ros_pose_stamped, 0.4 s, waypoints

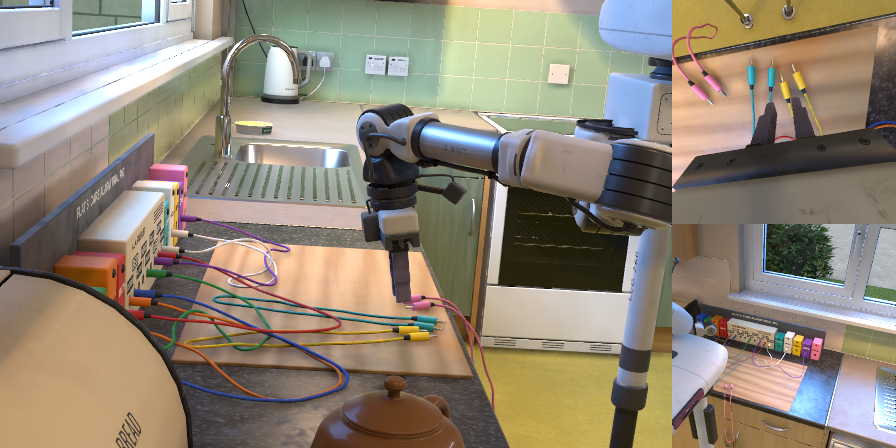R 551 94 70, -17 -1 -99, -6 100 0, 22. Base. Camera 705 1407 456, -4 -97 -22, -100 3 7
pose: {position: {x: 0.5511, y: 0.0939, z: 0.0697}, orientation: {x: 0.028, y: -0.996, z: 0.001, w: 0.083}}
gripper: {position: 0.0225}
base: {forward: 0.0000, left: 0.0000, turn_left: 0.000}

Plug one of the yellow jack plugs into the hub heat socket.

pose: {position: {x: 0.5497, y: 0.0940, z: 0.0627}, orientation: {x: 0.029, y: -0.996, z: 0.000, w: 0.083}}
